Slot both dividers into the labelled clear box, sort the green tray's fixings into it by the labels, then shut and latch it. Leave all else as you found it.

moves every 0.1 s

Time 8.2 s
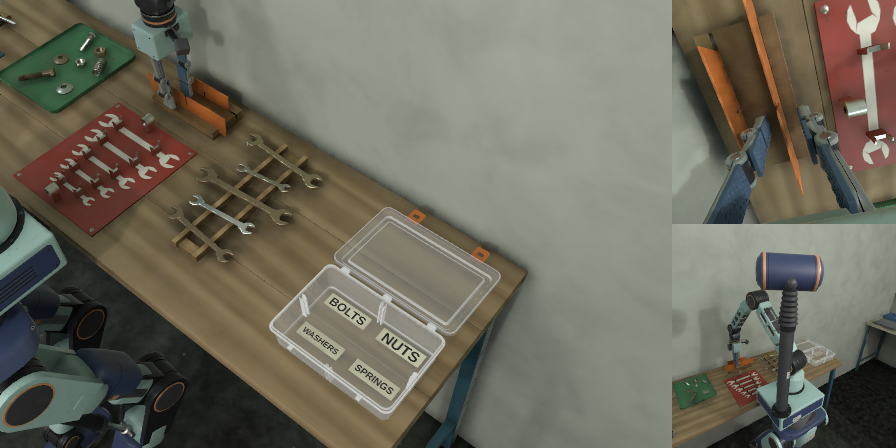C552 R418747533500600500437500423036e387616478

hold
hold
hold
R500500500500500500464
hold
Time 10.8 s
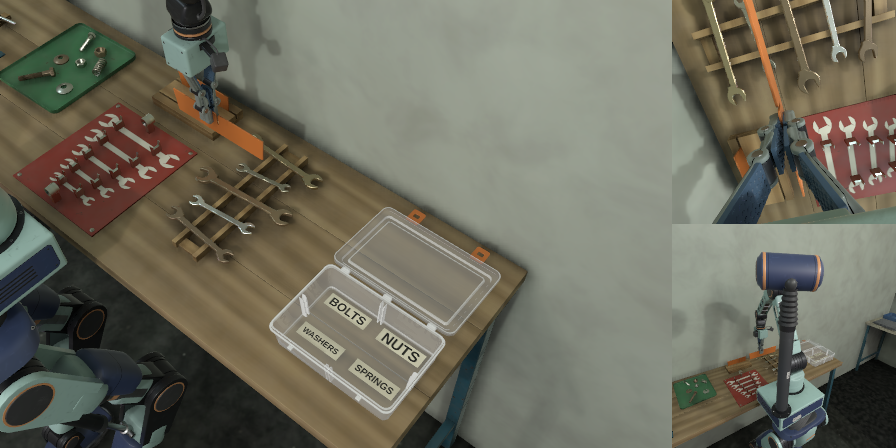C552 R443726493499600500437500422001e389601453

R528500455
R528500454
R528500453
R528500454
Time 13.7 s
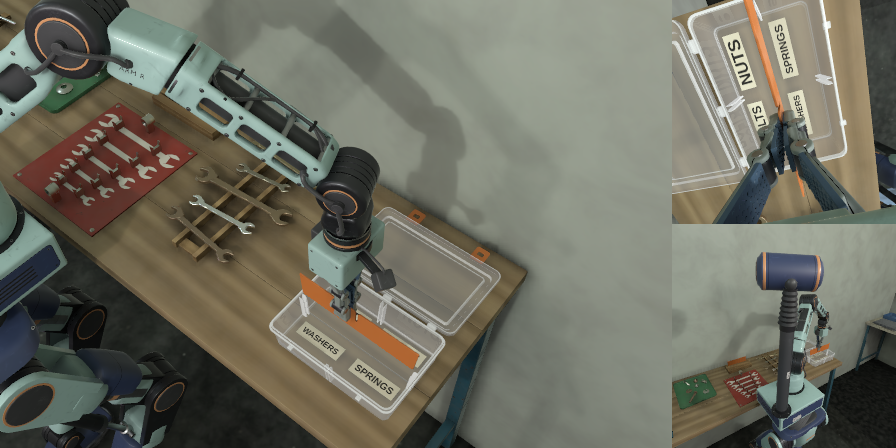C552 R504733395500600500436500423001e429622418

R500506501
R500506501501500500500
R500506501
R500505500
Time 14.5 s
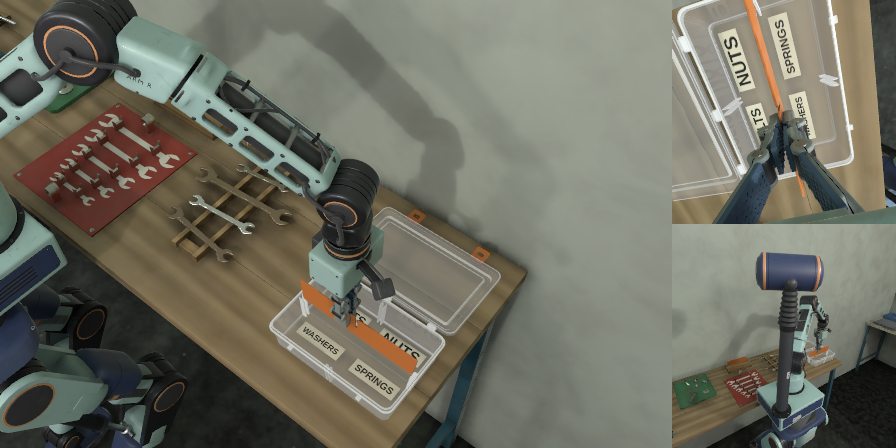C552 R504738396500600501436500423001e431624418

R500506500
R500506500
R500505500
R500505500
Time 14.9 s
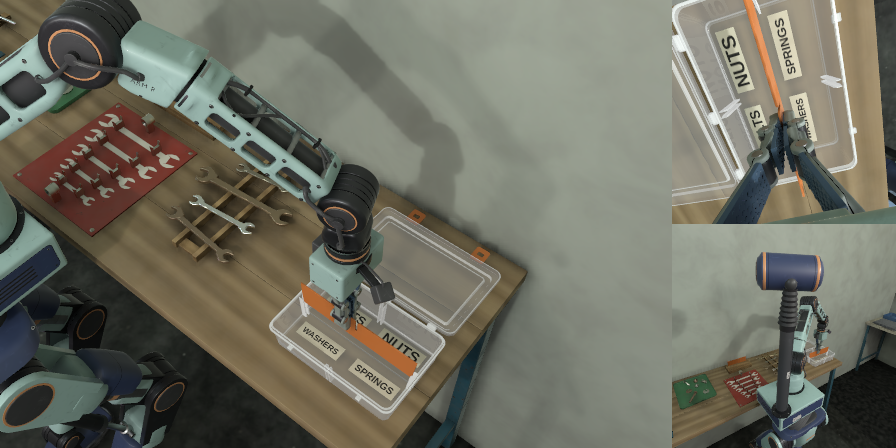C552 R504740396500600500436500423001e432626418

R499506500
R499506500
R500505500
R500505500
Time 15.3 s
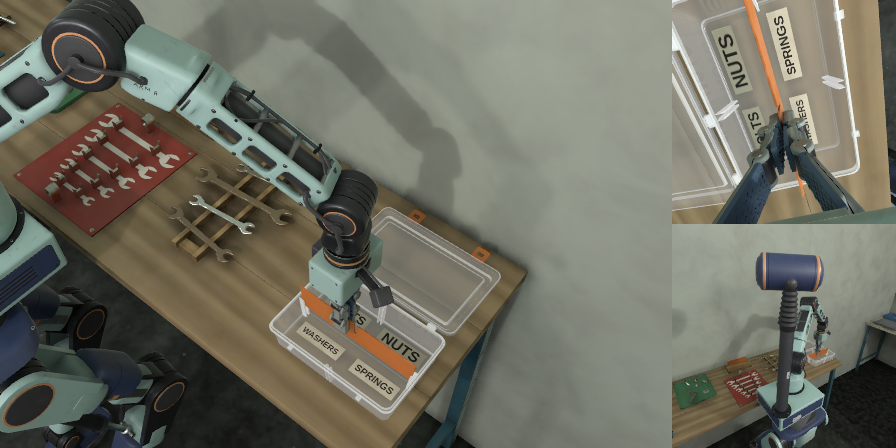C552 R503742396500600501436500423001e433626418

R500506500
R500506500
R500506500
R500506500
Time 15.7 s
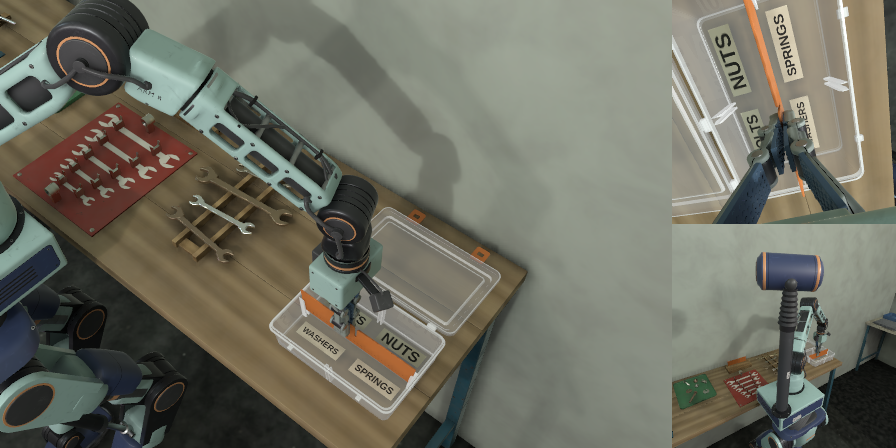C552 R504745396500600501436500423001e434628417

R500505500
R500505500
R500506500
R500506500
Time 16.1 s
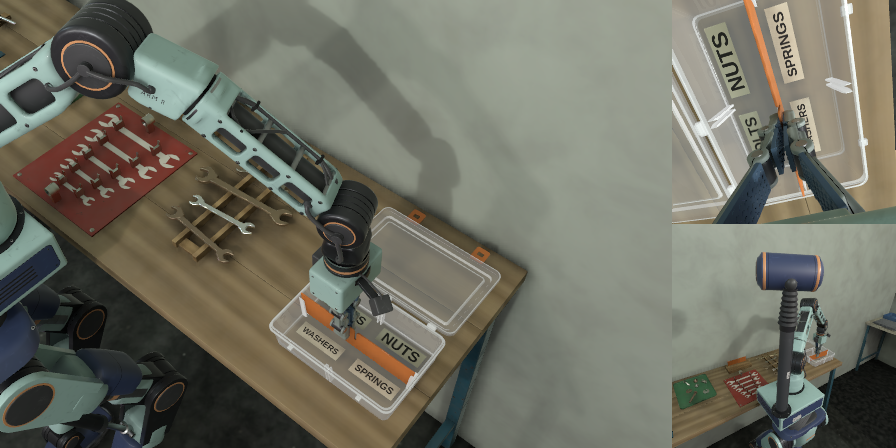C552 R503748396500600501436500423001e434629417

R500506500
R500506500
R500506500
R500505500
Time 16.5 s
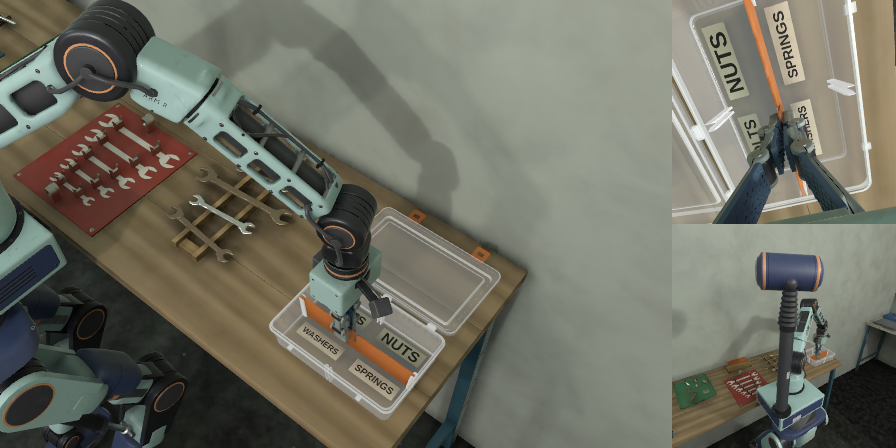C552 R504749396500600500436500423001e435630417

R500500500
hold
hold
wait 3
R500500500500500500530
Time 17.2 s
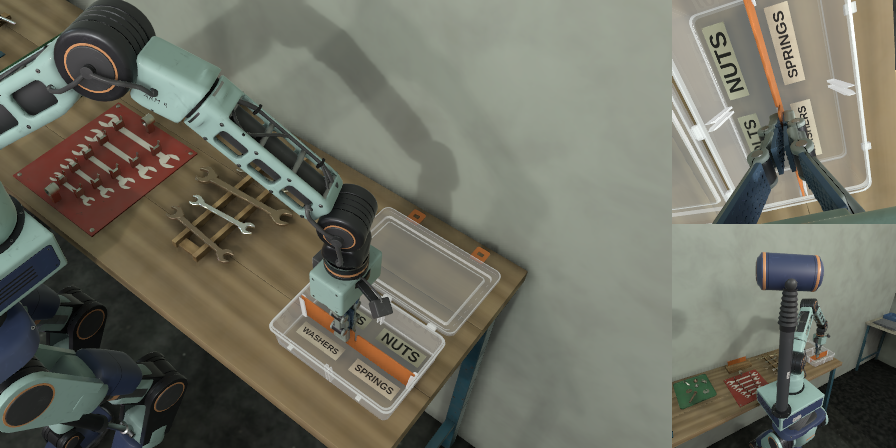C552 R504749396500600500436500423001e435630417

hold
hold
R500500499
hold
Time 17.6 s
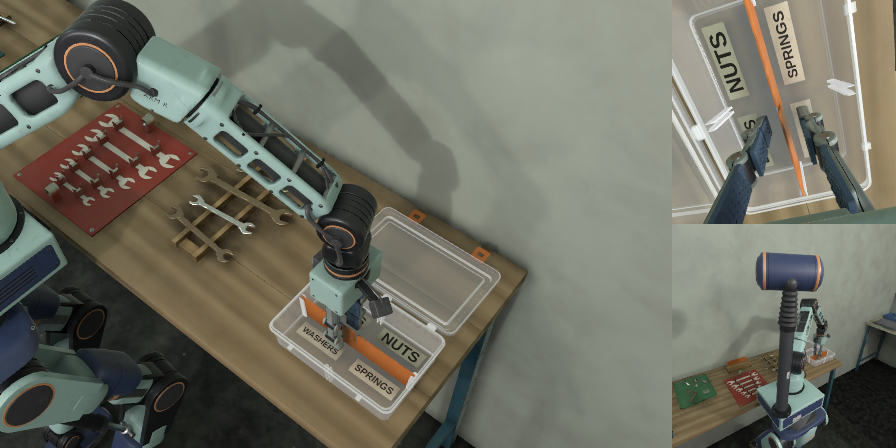C552 R504749396500600500436500423034e435630417

hold
R500499501
R500490501
R500478501
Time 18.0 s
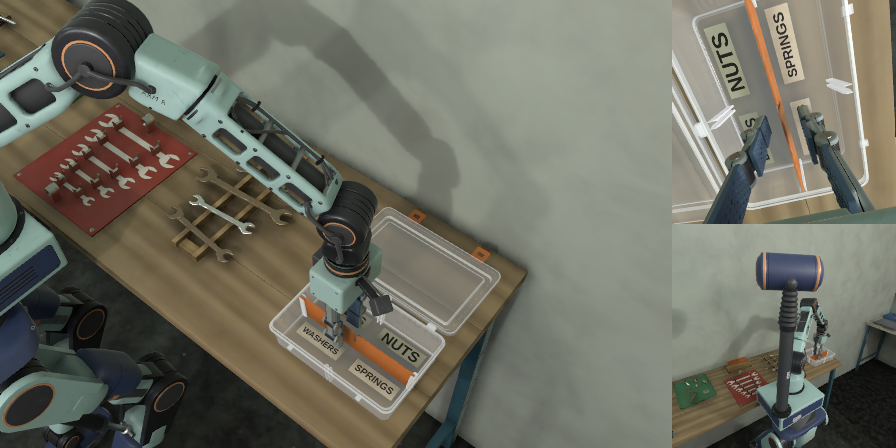C552 R504746396500600500436500423036e434629417

R497466506
R492460515
R485465528
R480476539
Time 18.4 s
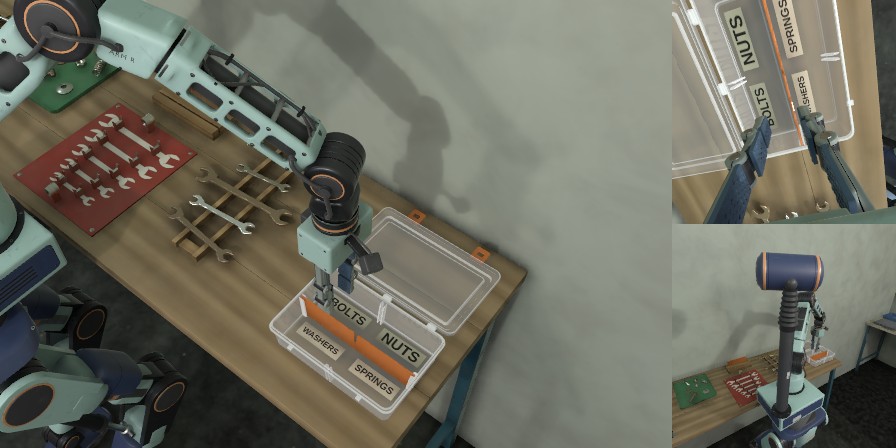C552 R499731405500600500436501423036e426619421

R477485544
R476488546
R476491546
R476494547
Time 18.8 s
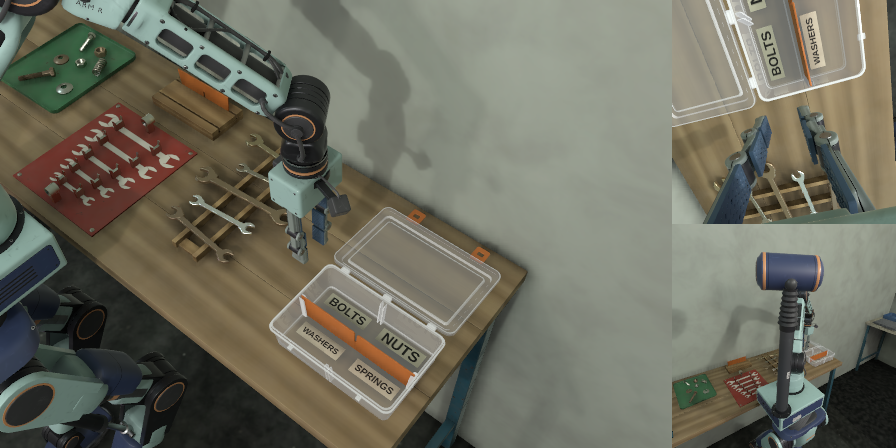C552 R488727425500600500436500423036e416610431

R476497547500499501500
R476498548
R476500548
R475500548
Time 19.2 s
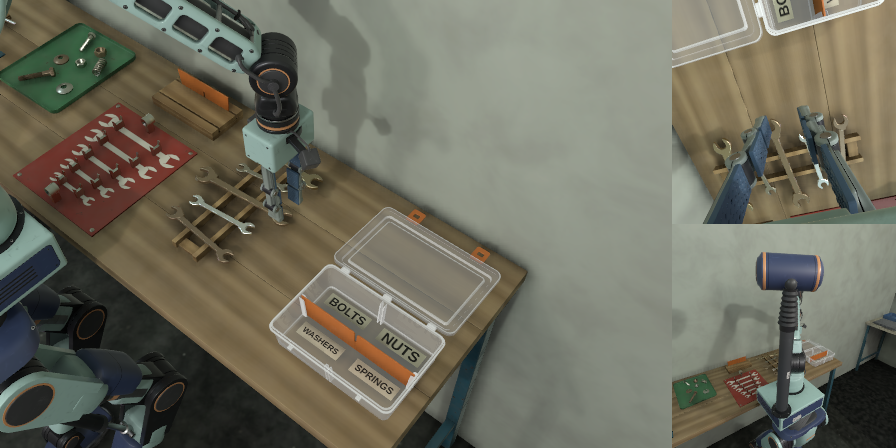C552 R478726445500600500437500423036e408606438

R475500548
R475500548
R476500548
R476500548
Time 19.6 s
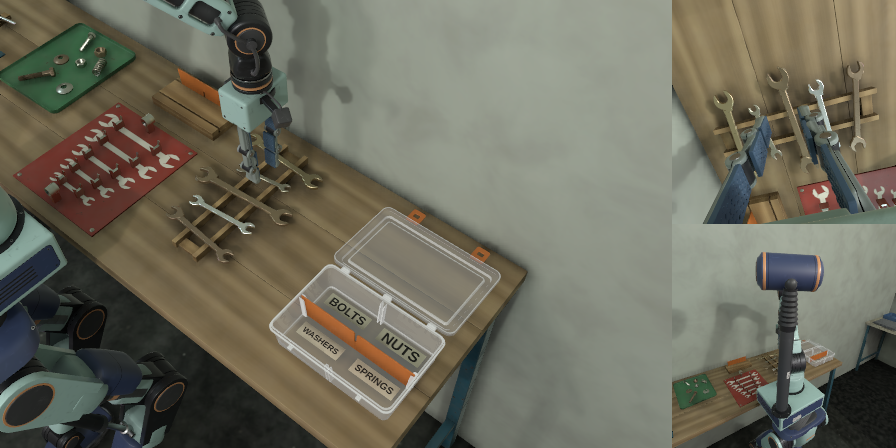C552 R467726466500600500437500423036e401604445

R475500547
R475500547
R475500548
R476500547
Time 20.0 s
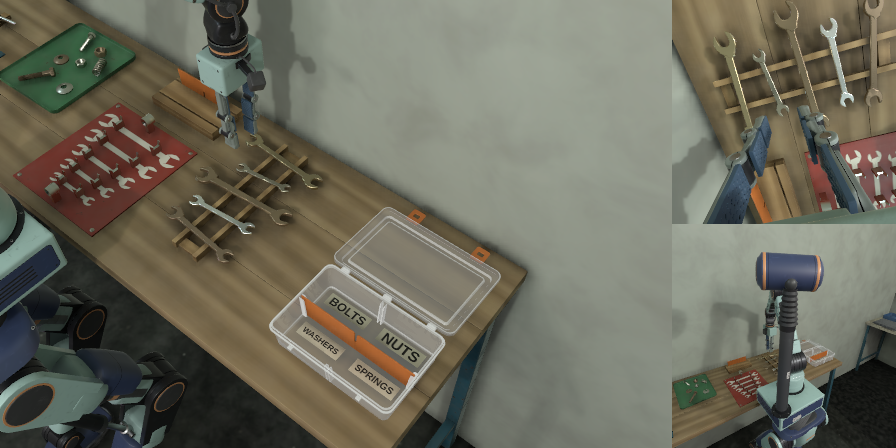C552 R456726487500600500437499423036e396604452

R476500548501499499500
R476501548
R475501547
R475501547e496507517
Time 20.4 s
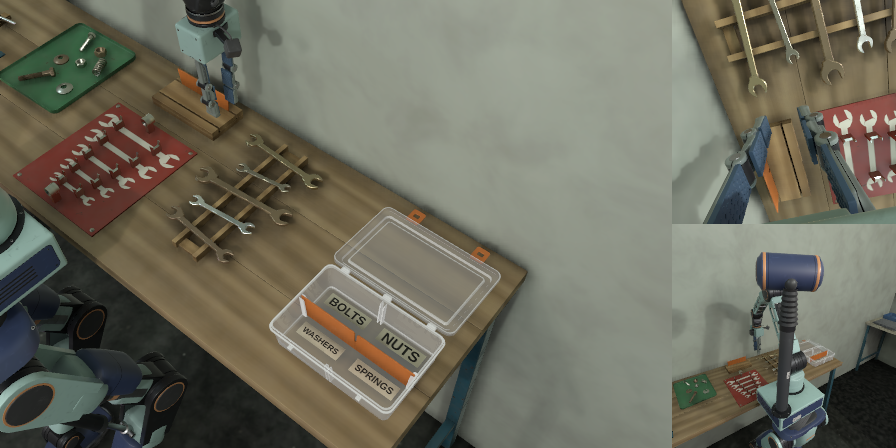C552 R445726507501600500437500422036e391605460

R475501548
R476502547
R477502546
R478503542
